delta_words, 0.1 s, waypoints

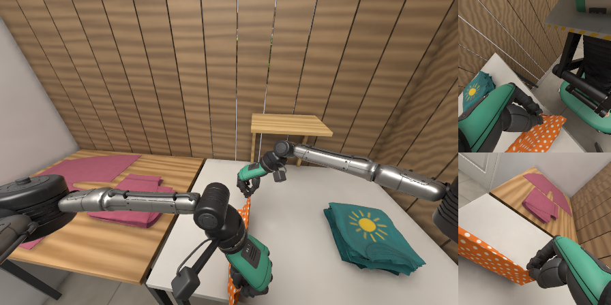R 63 424 402, 0 100 0, -97 0 24, 0, tips 12 41 124, 22 49 125, 4 52 126, -13 47 121, -28 49 109. L 23 422 134, -18 98 7, -90 -20 40, 0, tips 16 -39 126, 23 -53 127, 7 -51 127, -12 -47 122, -28 -49 109. Base. Camera 1368, -1 52 85, 100 1 0

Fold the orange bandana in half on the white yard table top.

R right 27 down 12 near 7 cw 2t508536479i497479489m501489494r500500500l500501500 L right 26 down 12 near 6 ccw 3 tipright 1t505456476i496526488m497514492r500500500l500499500 B500500500
